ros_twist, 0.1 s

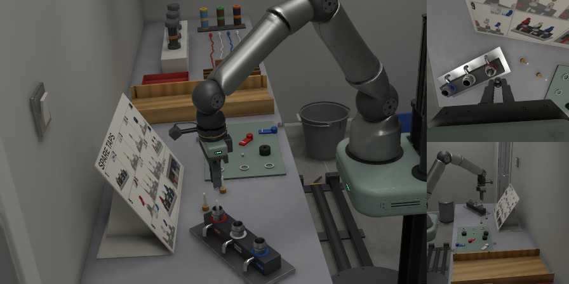R 506 263 951, 0 0 -100, 20 -98 0, 16. Base. Camera 488 1516 1710, 1 -89 -46, -100 3 -8

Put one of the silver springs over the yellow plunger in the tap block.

twist: {linear: {x: 0.008, y: 0.044, z: -0.028}, angular: {x: 0.00, y: 0.00, z: 0.00}}
gripper: {position: 0.009}
cmd_vel: {linear: {x: 0.000, y: 0.000}, angular: {z: 0.00}}
